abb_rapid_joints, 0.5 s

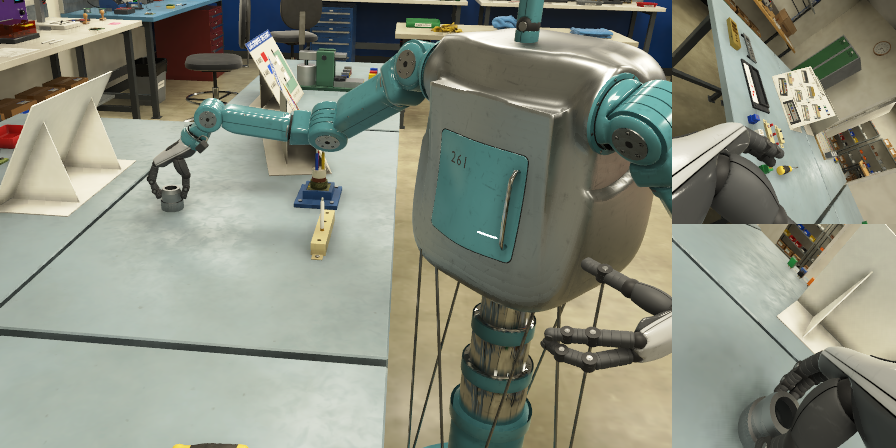R joints 16 51 22 63 37 -61 5, 422 -711 41, 0 0 -100, 78 -63 0, 44, tips 15 17 125, 24 76 125, 6 76 125. L joints -24 24 53 127 105 -68 58, 332 354 249, 36 -93 5, -87 -32 38, 96, tips 15 12 123, 21 -106 124, 4 -106 125. Torso joints 362. Base. Camera 913 716 619, -52 -75 -41, -83 56 2
T_ROB_R: MoveAbsJ [16.1,51.5,21.7,63.0,37.0,-60.8,5.3], vmax, fine, tool0;
T_ROB_R: g_MoveTo 43.8;
T_ROB_R: Set_thumb [15.1,17.4,124.7];
T_ROB_R: Set_index [24.0,76.2,125.4];
T_ROB_R: Set_middle [6.4,76.2,125.3];
T_ROB_L: MoveAbsJ [-23.6,23.7,53.0,127.4,105.4,-67.6,57.5], vmax, fine, tool0;
T_ROB_L: g_MoveTo 96.0;
T_ROB_L: Set_thumb [15.1,11.9,123.1];
T_ROB_L: Set_index [21.2,-105.6,124.3];
T_ROB_L: Set_middle [4.1,-106.2,125.3];
Set_torso [361.8];
Set_base [0.0,0.0,0.0];

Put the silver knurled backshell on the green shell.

T_ROB_R: g_MoveTo 25.4;
T_ROB_R: Set_thumb [16.9,36.5,120.7];
T_ROB_R: Set_index [23.1,68.2,124.5];
T_ROB_R: Set_middle [6.4,68.3,123.5];
Set_base [-0.1,-0.1,0.0];
